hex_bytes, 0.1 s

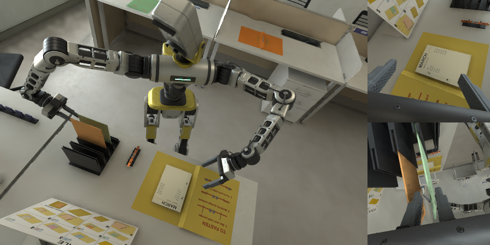R -375 864 585, 86 42 -27, 30 0 95, 24. L 241 828 330, -71 68 -18, 9 33 94, 110. Base. Camera 1064, 14 80 58, 98 -17 0

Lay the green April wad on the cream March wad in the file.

8068088A1800800800C8E800800800800800800000800800800
